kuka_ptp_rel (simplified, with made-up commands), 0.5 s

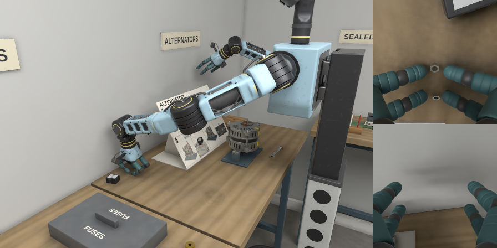R joints 55 63 -42 119 43 -77 141, 585 -300 330, 78 -9 -61, -11 -99 0, 87, tips 19 -52 131, 19 52 131, -19 52 131, -19 -52 131. L joints 56 41 -67 52 -100 73 5, 554 341 -3, 0 -17 -99, 100 -1 0, 18, tips 19 17 109, 19 -17 109, -19 -17 109, -19 17 109. Torso joints 788. Base. Camera -151 1065 565, 50 -79 -34, -85 -53 0

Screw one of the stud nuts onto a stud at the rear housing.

R: GRIP(86.6)
L: PTP_REL {A1 -0.37, A2 0.79, A3 0.18, A4 1.16, A5 -0.02, A6 -0.56, A7 1.24}
L: GRIP(9.2)
L: SET_thumb({thumb_x 0.0, thumb_y -5.8, thumb_z 0.6})
L: SET_index({index_x 0.0, index_y 4.3, index_z 0.2})
L: SET_middle({middle_x 0.0, middle_y 5.3, middle_z -0.1})
L: SET_ring({ring_x 0.0, ring_y -5.2, ring_z -0.1})
